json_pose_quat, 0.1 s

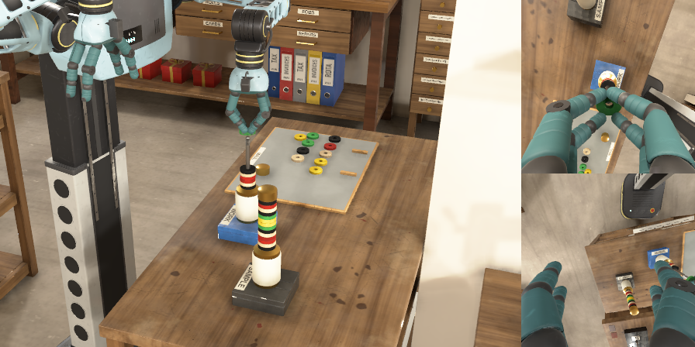R 344 -381 451, 0 0 -100, 0 100 0, 112, tips 19 -66 131, 19 66 131, -19 66 131, -19 -66 131. L 471 -80 274, 4 -11 -99, -90 -44 1, 0, tips 21 6 128, 19 -9 129, -19 -10 129, -19 12 130. Base. Camera 1265 -1345 953, -45 76 -47, 85 52 1
{"right": {"position": [0.344, -0.381, 0.451], "rotation": [0.001, 0.000, -1.000, -0.001], "gripper": 0.112, "thumb": [0.019, -0.066, 0.131], "index": [0.019, 0.066, 0.131], "middle": [-0.019, 0.066, 0.131], "ring": [-0.019, -0.066, 0.131]}, "left": {"position": [0.471, -0.080, 0.274], "rotation": [0.035, 0.846, -0.530, 0.047], "gripper": 0.000, "thumb": [0.021, 0.006, 0.128], "index": [0.019, -0.009, 0.129], "middle": [-0.019, -0.010, 0.129], "ring": [-0.019, 0.012, 0.130]}, "base": [0.000, 0.000, 0.000]}

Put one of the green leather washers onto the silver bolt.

{"right": {"position": [0.343, -0.379, 0.452], "rotation": [0.001, 0.000, -1.000, 0.000]}, "left": {"position": [0.471, -0.078, 0.265], "rotation": [0.035, 0.846, -0.530, 0.050], "thumb": [0.019, -0.002, 0.124], "index": [0.019, 0.009, 0.119], "middle": [-0.019, 0.008, 0.119], "ring": [-0.019, -0.007, 0.120]}}
